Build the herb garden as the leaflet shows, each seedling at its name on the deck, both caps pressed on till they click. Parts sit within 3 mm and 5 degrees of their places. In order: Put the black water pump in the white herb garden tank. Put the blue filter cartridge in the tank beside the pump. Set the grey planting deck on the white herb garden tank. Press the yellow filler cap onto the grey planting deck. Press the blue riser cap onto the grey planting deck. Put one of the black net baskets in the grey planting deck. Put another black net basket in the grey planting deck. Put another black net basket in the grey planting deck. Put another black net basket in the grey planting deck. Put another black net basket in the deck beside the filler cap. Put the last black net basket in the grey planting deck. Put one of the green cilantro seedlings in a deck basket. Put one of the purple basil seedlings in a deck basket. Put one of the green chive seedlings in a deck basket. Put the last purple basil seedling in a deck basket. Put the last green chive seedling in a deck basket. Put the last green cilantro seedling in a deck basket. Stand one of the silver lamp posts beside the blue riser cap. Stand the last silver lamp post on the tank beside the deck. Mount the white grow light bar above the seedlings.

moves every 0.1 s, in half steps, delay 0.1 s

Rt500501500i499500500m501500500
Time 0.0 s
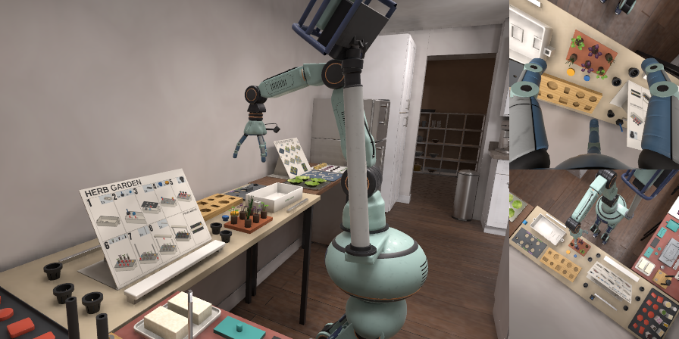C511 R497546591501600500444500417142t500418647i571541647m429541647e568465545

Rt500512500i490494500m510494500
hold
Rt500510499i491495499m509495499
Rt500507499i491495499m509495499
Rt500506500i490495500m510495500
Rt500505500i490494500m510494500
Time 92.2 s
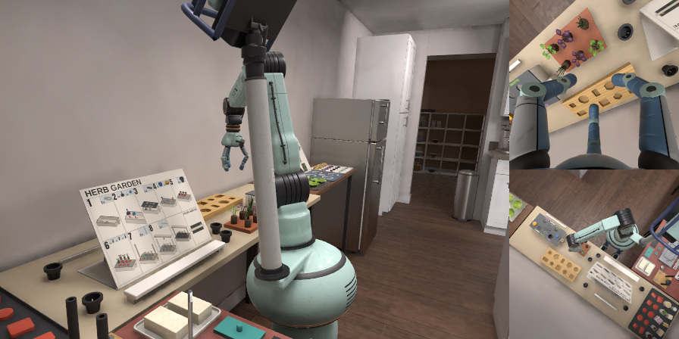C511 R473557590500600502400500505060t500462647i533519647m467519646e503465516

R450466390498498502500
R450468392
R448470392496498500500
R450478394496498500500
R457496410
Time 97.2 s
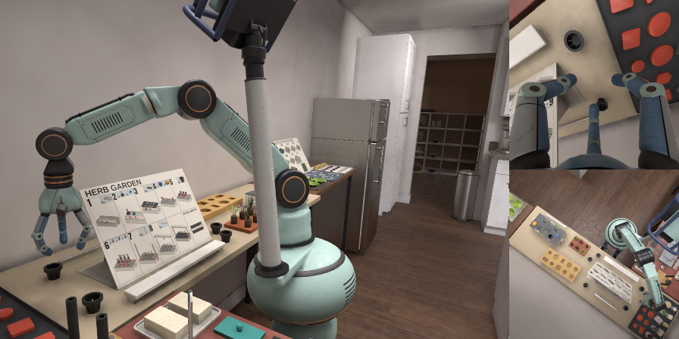C511 R382584440500600501400500496060t500462647i533519647m467519646e454491477

R573578469498498500500
R557564484
R538550497
R520528502
hold
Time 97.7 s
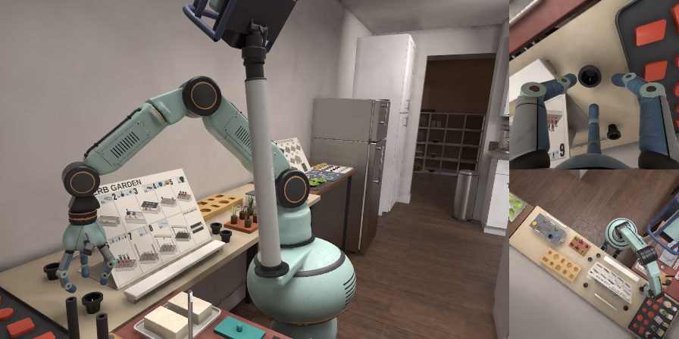C511 R398602435500600500400500495060t500462647i533519647m467519646e458490473

hold
hold
hold
R502520504
R503540508
R504548506
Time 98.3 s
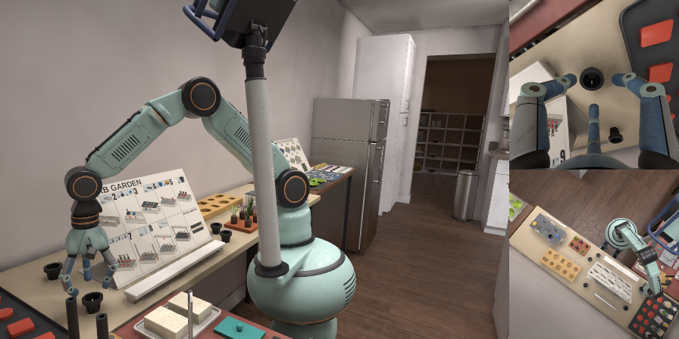C511 R398605435500600500400500495060t500462647i533519647m467519646e457490473

R502544502
R500526502
R500508502
R500500500
hold
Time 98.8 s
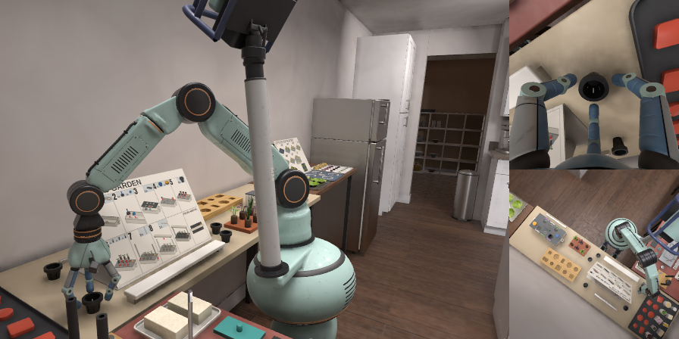C511 R398612436500600500400500495060t500462647i533519647m467519646e454494472

Rt500505500i496497500m504498500
hold
Rt500505500i496497500
Rt500505500i496498500m504498500
Rt500505500i496498500
Rt500505500i496498500m504498500
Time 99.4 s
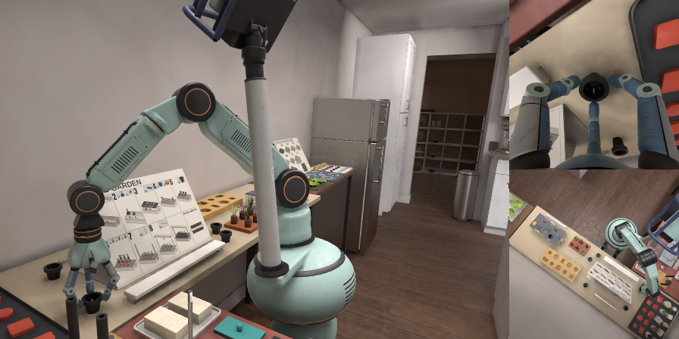C511 R398612436500600500400500495049t500469647i528516647m471517646e454494472

Rt500502500i496497500m504498500
Rt500502499i497498499m503498499
Rt500506498i492495497m507496498
Rt500510496i487493494m511493495
Rt500510496m512493495
R500492500
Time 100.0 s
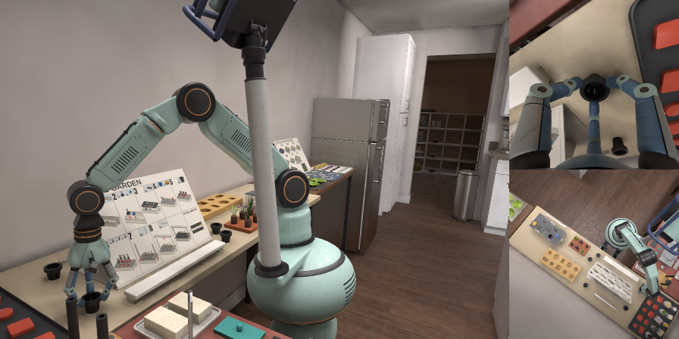C511 R398612436500600500400500495043t500472646i525514646m474515646e454494472

R496480502i489494496
R483454509
R468430520
R447414532
R432408543
